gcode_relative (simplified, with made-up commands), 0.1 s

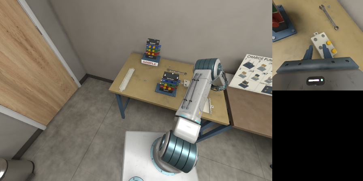R 623 -345 78, 60 33 -73, 69 -68 26, 34. Base. Camera -3 152 808, 59 2 -80, 3 -100 0

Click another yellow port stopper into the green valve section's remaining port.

G91 G1 X11.3 Y-10.4 Z-3.5 A3.3 B1.7 C-2.7 S33.6
